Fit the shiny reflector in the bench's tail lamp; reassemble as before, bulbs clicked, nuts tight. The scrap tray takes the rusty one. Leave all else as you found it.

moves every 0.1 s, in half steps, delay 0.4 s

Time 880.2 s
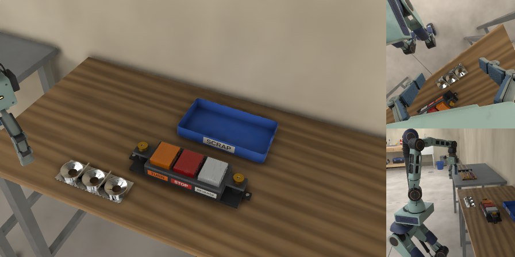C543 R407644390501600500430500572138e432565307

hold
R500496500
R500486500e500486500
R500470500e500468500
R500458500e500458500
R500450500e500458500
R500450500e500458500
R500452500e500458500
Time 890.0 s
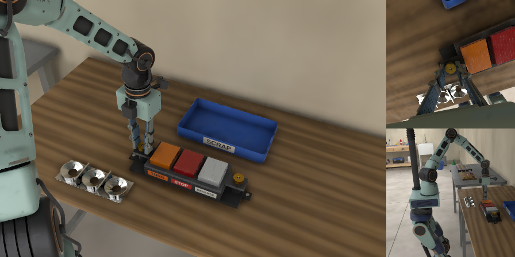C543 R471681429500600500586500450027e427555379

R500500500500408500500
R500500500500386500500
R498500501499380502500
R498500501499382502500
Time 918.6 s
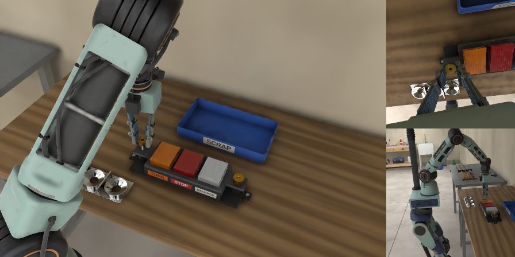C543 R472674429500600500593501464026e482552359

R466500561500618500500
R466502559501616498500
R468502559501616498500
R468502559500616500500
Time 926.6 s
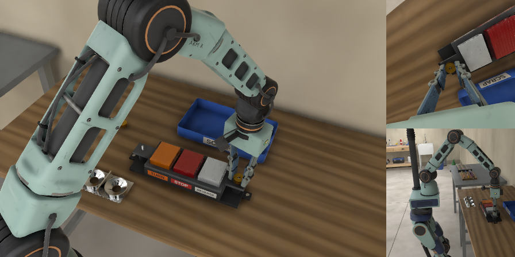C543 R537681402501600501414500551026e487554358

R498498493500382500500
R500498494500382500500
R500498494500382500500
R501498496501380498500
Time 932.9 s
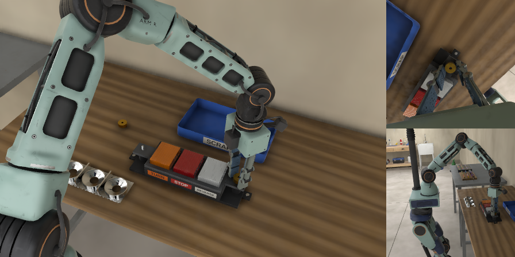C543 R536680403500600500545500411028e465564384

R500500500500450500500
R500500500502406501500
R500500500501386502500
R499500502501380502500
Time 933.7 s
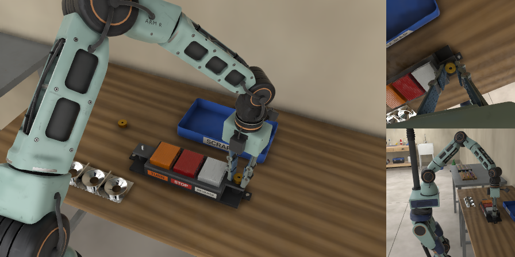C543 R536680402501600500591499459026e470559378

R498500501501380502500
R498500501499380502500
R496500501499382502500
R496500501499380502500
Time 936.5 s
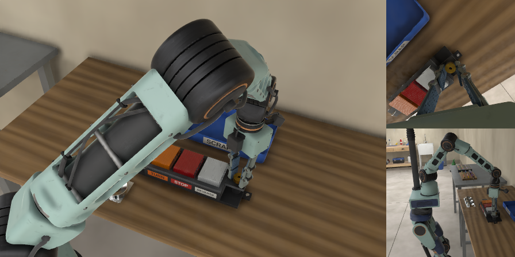C543 R536681401500600499567499426026e505560338

hold
R498500499500500500500
R498502501500526500500
R498502499500574500500
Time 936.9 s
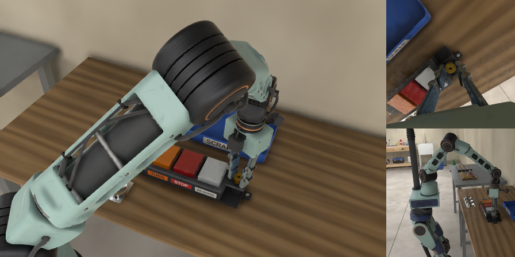C543 R537681401500600500567500426036e505560337

R500500500499608502500
R500500500498620501500
R500500500498620501500
R500500500498620499500
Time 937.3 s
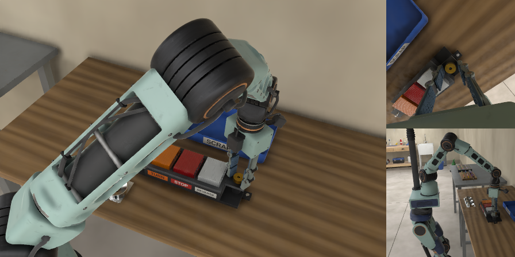C543 R536681401500600500547500412039e503559339

R500500500500620500500
R499500502500620500500
R498500499498618501500
R500500500498620501500
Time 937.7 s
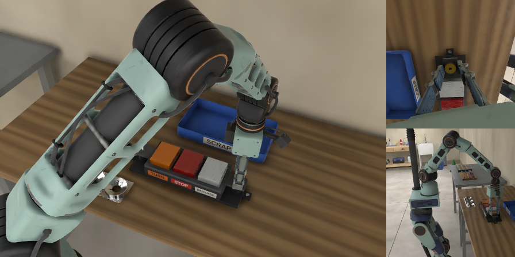C543 R536681402500600500461500408039e497556346

R500500500500618500500
R500500500500620500500
R500500500499618502500
R500500500498620501500e481500524
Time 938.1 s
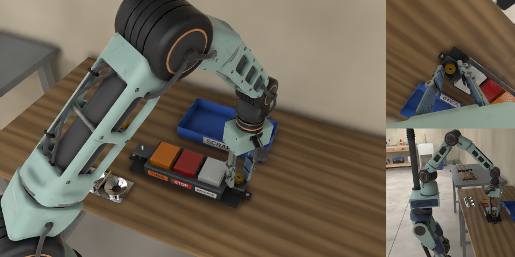C543 R536681402500600500404500473039e492554352

R500500500498618499500
R500500500498618499500
R500500500500620500500
R500502500500620500500
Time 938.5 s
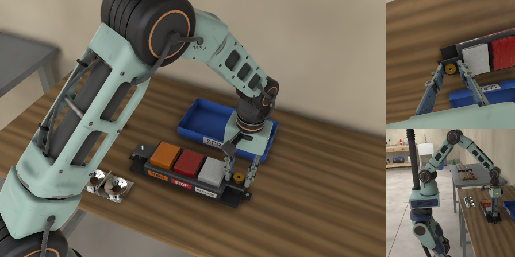C543 R536680402500600500419500558039e487554358

R500500500500620500500
R500500500498620499500
R500500500498620499500
R500500500500620500500
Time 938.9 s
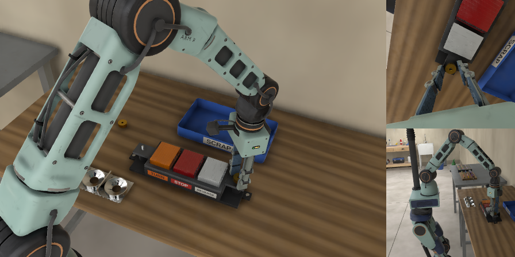C543 R536680402500600500494500600039e482554364

R500500500500618500500
R498500499500620500500
R498500499498620499500
R501500498498618499500
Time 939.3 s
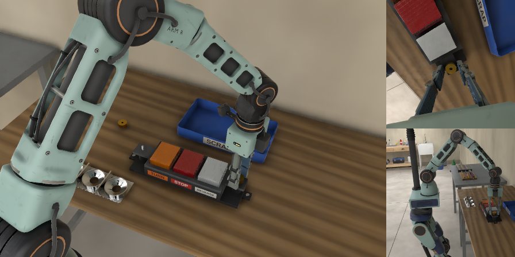C543 R536680402500600500566500575039e477555369

R502500501499618498500
R500502500500618500500
R500500500500608500500
R500500500500594500500
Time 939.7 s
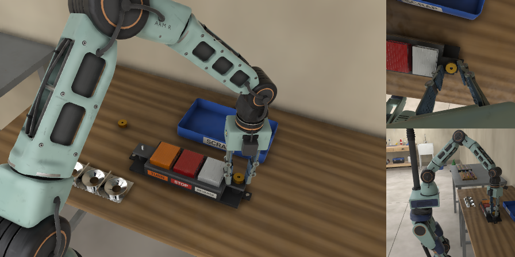C543 R536680402500600500599500483039e471559377

R499500502498564499500
R500500500498532499500
R500500500
hold
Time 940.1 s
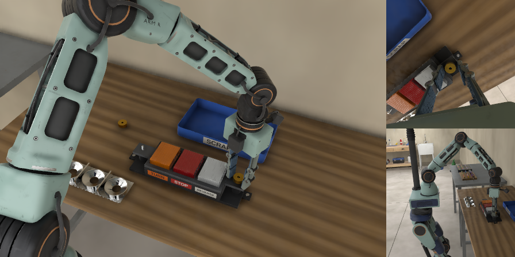C543 R536680403500600500557500418039e466563383

hold
R500500500500498500462
hold
hold
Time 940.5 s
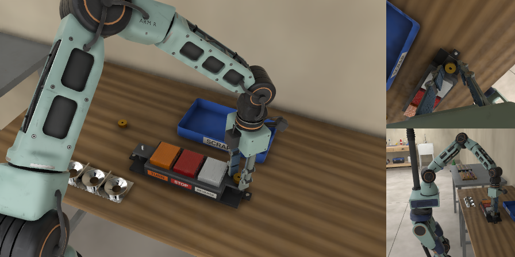C543 R536680403500600500545500411039e465564385

hold
hold
hold
R500500500500474500500
R500500500500426500500
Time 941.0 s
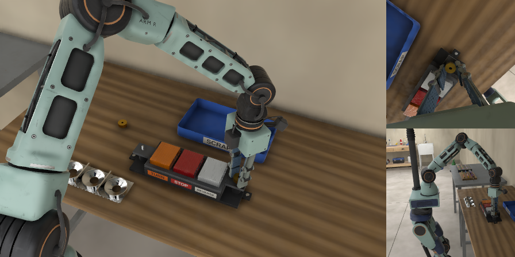C543 R536680403500600500545500411027e465564385

R500500500502392501500
R500500500502380501500
R500500500499382502500
R499502502499382502500
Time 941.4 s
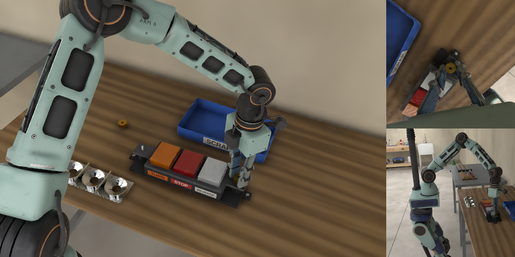C543 R536680403500600500558500418026e466562383

R498502501501380502500
R498502501501382502500
R498502501501380502500
R498502501501382502500
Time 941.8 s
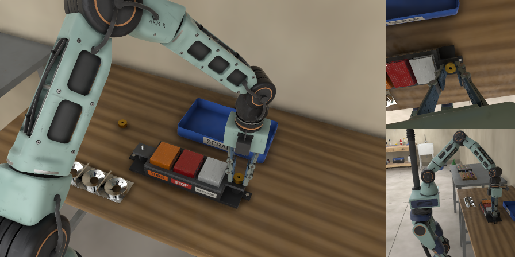C543 R536680402501600499600499493026e471558376

R498502501499380502500
R496502501499378502500
R496502501499378502500
R496502499499380502500
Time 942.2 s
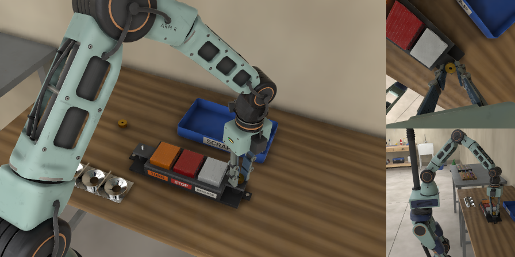C543 R537680402501600500569499572026e477555369

R496502499499382502500
R496502499499380502500
R496502499499380502500
R496502499499380502500
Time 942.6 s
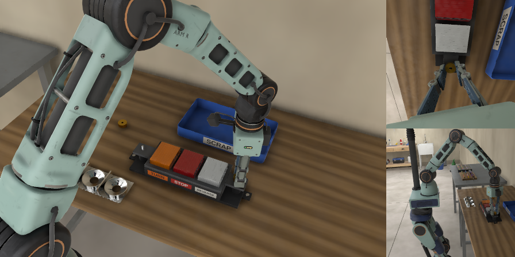C543 R537680402501600501486499599026e482554363

R497502497500380500500
R497502497500380500500
R497502497500382500500
R499502498500382500500
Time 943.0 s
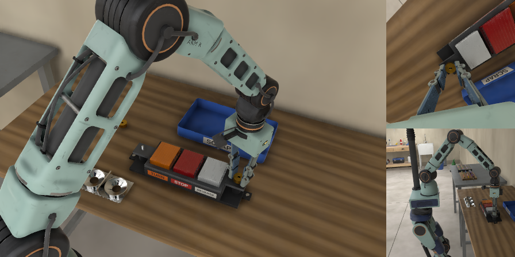C543 R537680402500600501414500551026e488554357

R499502498501380498500
R499500498501380498500
R499500498501380498500
R501500498502380499500
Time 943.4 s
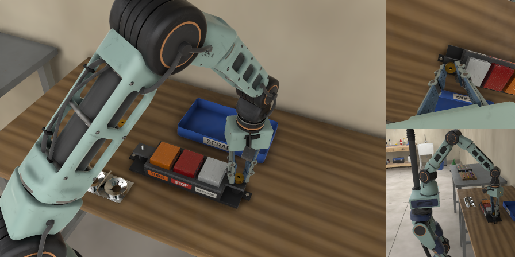C543 R536680402500600501403500476026e492554352

R501500498502380501500
R501500498502380501500
R502500499502388499500
R502500501502406499500
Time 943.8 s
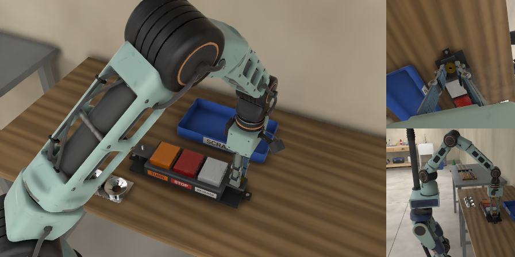C543 R536680402500600499468500405026e498556345

R502500501502434501500
R502500501502470501500
hold
R502500501502500501500
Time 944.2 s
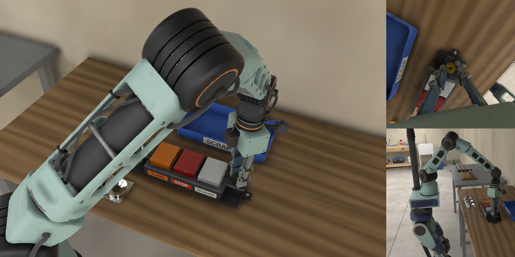C543 R536680401500600499550499414026e503559339

hold
hold
R502500501502500501512
hold
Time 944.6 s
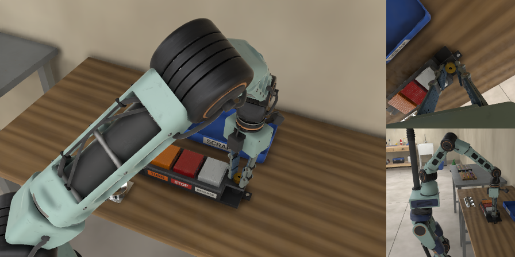C543 R536680401500600499567499426026e504560338

hold
hold
hold
hold
R498500499500528500500
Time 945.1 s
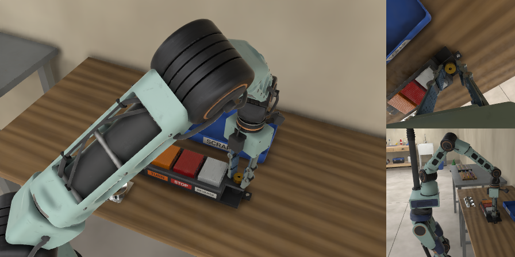C543 R537680401500600500568500426038e504560338

R498500499498574501500
R499500502498608501500
R499500502499620502500
R500500500500620500500
R500500500498620499500
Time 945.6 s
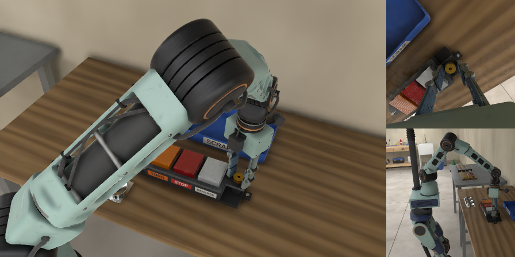C543 R537681401500600500556500417038e503559339

R500500500498620501500
R500500500499620502500e481494524
R500500500500618500500
R498500499498618501500
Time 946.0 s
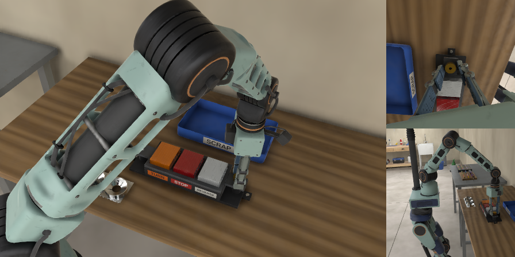C543 R537680402500600500472500404038e497556346

R500500500498620501500
R500500500498620499500
R500500500500620500500
R500500500500622500500
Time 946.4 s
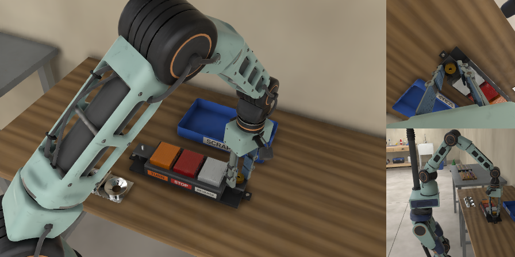C543 R536680402500600500408500462038e492554352

R500500500498620499500
R500500500498618501500
R500500500500618500500
R500502500500618500500
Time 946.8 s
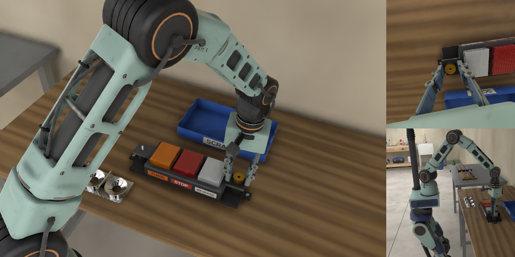C543 R536680402500600501413500549038e486554358

R498500499500620500500
R500500500498620499500
R500500500498620499500
R500500500500618500500
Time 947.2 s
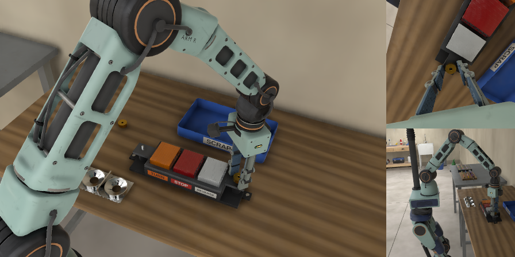C543 R536680402500600501483500599038e481554364

R500500500500618500500e481508524
R500500500500618500500
R500500500498620499500
R498502499498620499500
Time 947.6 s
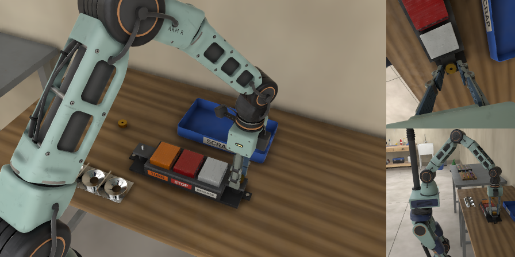C543 R536680402500600500567500574038e476556371

R500500500501620498500
R501500498500620500500
R500500500500608500500
R499502502498592499500
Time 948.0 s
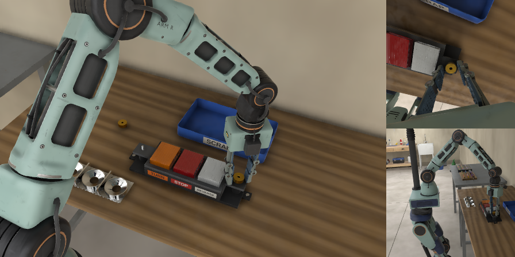C543 R536680402500600500600500495038e471558377

R500500500498566499500
R500500500500530500500
hold
hold
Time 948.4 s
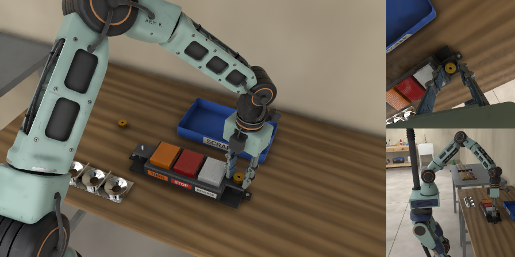C543 R536680403500600501570500428038e467561382

hold
R500500500500498500462
hold
hold
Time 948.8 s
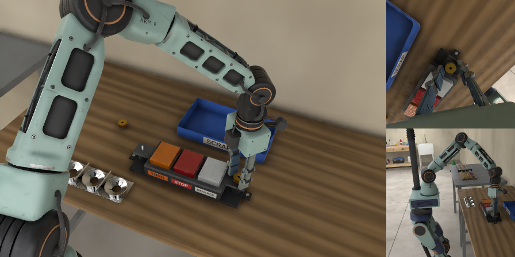C543 R536680403500600500545500411038e465563384

hold
hold
hold
R500500500500474500500
R500500500500426500500
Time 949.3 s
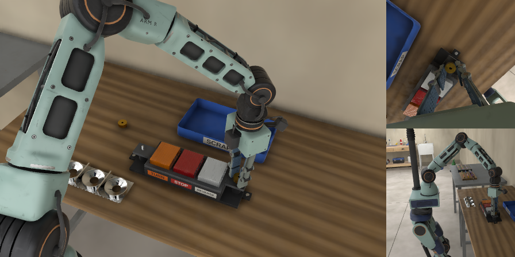C543 R536680403500600500546500411027e465563384

R500500500500392500500
R500500500500382500500
R500500500499382502500
R499500502499382502500
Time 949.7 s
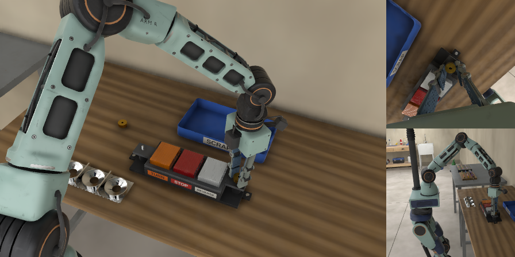C543 R536680403500600500558500419026e466562382

R499500502501380502500
R498500501501380502500
R498500501501378502500
R498500501501378502500
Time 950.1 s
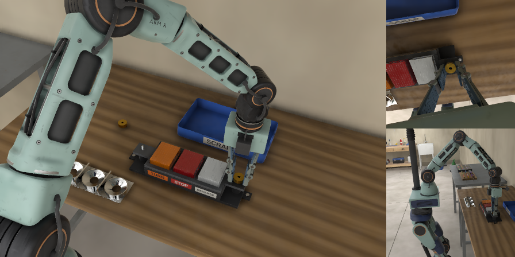C543 R536680402500600499600500492026e472558376

R496500501501380502500
R496500501501382502500
R496500501499380502500
R496500501499378502500
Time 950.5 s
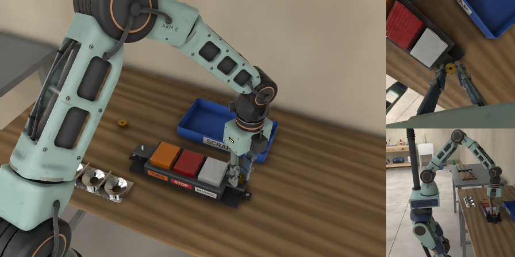C543 R537680402501600500568500573026e477555369

R496500499499380502500
R496500499499380502500
R496500499499382502500
R497500497499382502500
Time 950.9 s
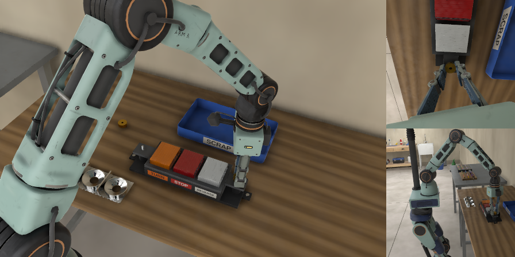C543 R537680402501600500486500599026e482554363

R497500497499382502500
R497500497499382502500
R497500497500380500500
R499500498500382500500
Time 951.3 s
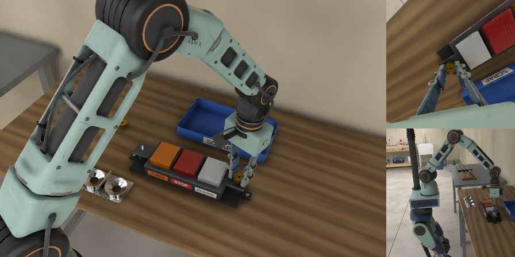C543 R537680402501600500420501560026e486554358

R499500498500382500500
R499500498500380500500
R501500498500382500500
R501500498502380501500
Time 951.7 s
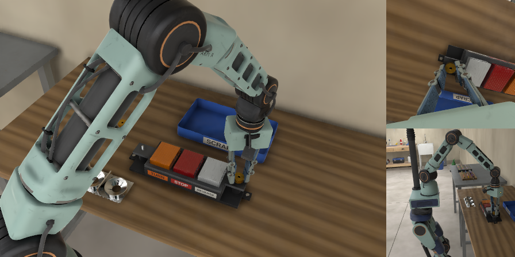C543 R536680402501600500406501465026e493554351

R501498498502380501500
R501496498502382499500
R500492500501392498500
R500488500501406498500
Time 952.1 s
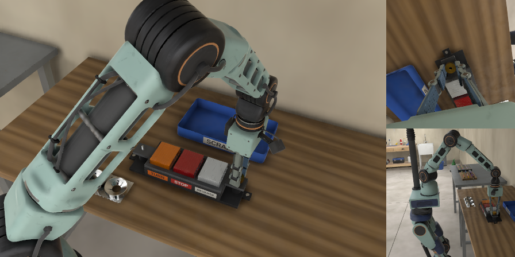C543 R536680402500600500458500409026e497556346

R502490501500436500500
R500496500502470501500
R500500500500492500500
hold
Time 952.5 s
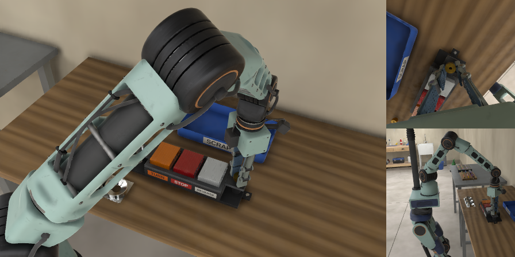C543 R536679402500600500550499414026e503558338

hold
R502480501500504500500
R508462500500510500500
R533460501500520500500
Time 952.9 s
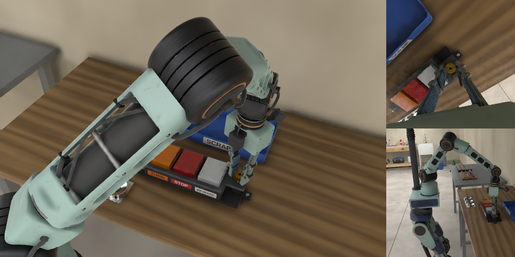C543 R537678402500600500568500426026e504559337

R565472504500530500500
R595488509499538502500
R608502508500542500500
R588528507500540500500
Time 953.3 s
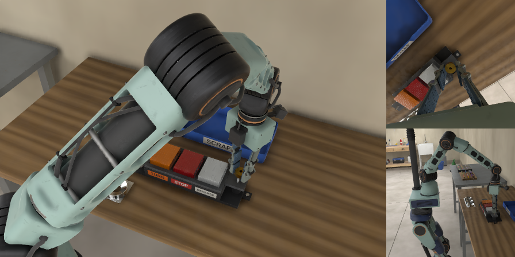C543 R537674402500600500565500424026e502557336

R551554504501536498500
R522584502501536498500
R504598501501536498500
R498580499501526498500
